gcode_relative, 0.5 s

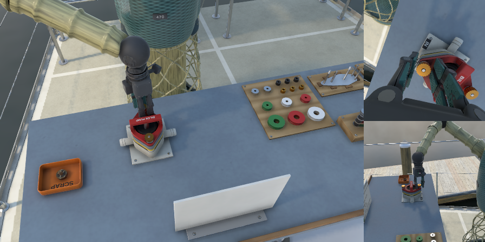R 629 -85 116, 0 0 -100, 93 37 0, 37. Base. Camera 1305 -17 879, -62 6 -78, 10 100 0

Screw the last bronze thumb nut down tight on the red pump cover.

G91 G1 X-0.2 Y-0.4 Z14.7
